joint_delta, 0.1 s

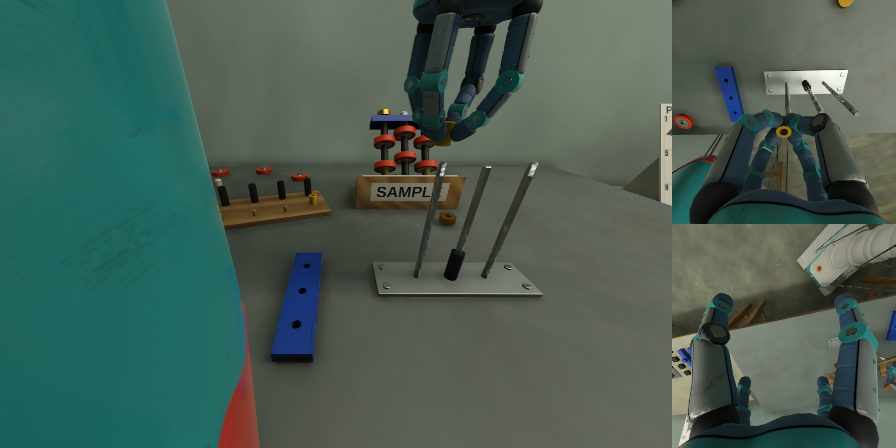R joints 123 57 -89 87 125 -98 -35, 447 -184 368, 0 0 -100, 0 100 0, 126, tips 0 -73 123, 72 0 123, 0 72 123, -72 0 123. L joints 112 71 -96 132 -69 74 88, 330 214 190, -1 1 -100, 98 20 -1, 10, tips 0 11 123, 11 0 123, 0 -12 123, -12 0 122. Torso joints 447. Base. Head 58 30. Camera 125 76 215, 46 74 -50, 85 -53 0

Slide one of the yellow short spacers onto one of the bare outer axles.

L492486498497489489517490t500491495i487500493m500513493r512500494 B500500500
